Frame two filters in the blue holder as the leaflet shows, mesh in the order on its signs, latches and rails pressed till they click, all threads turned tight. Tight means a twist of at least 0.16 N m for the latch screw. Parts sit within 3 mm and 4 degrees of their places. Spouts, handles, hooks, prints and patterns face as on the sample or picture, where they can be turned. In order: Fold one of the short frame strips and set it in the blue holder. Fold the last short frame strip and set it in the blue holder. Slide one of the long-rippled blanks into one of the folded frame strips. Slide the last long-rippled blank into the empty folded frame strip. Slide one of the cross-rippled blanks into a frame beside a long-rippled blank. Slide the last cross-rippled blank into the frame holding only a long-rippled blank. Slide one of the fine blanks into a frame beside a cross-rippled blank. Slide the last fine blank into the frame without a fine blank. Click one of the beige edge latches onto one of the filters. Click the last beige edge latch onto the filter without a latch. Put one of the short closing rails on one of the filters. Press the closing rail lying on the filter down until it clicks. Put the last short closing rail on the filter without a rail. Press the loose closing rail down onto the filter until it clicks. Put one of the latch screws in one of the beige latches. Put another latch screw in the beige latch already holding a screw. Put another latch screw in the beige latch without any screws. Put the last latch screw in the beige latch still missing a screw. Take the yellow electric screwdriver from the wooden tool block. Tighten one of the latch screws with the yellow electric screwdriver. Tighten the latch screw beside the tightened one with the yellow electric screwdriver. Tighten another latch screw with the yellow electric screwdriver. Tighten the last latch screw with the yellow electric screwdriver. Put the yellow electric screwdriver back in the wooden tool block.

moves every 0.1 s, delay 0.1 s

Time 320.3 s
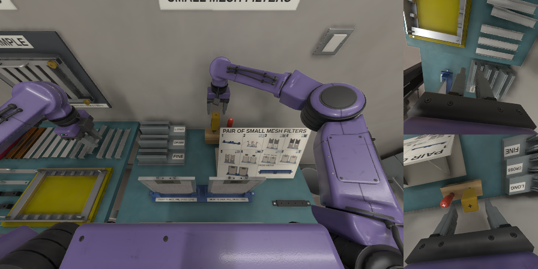C555 R518620368500600499400500500064e573553306 L397611320500600500500500600026e366570243 E500555

hold
hold
R500500500
R501503501
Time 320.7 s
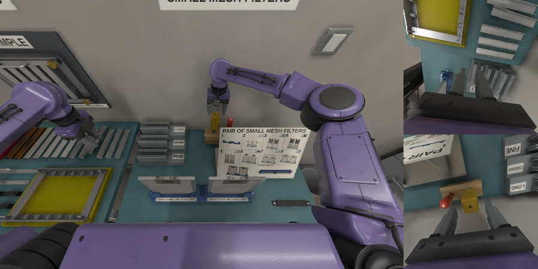C555 R518620368500600500400500500064e573553306 L397610320500600500500500600026e366570243 E500555

R501508502500499500500
R502514503
R501517503
R501518501
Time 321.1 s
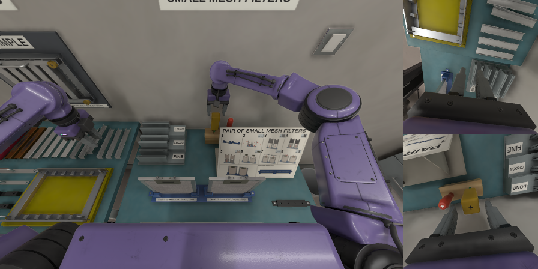C555 R519623369500600500400500500064e573554307 L397610320500600500500500600026e366570243 E500555

R500519500
R500519500
R500519500
R500519500e500511502
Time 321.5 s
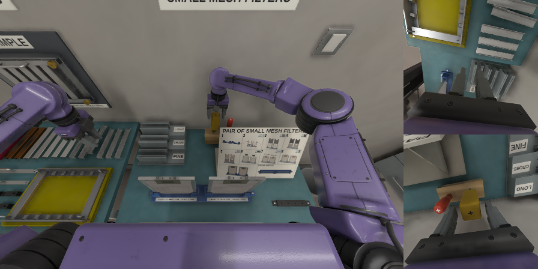C555 R519630369500600500400500500064e572557307 L397610320500600500500500600026e366570243 E500555

R501519500e501513502
R500518500
R500519500
R500518500
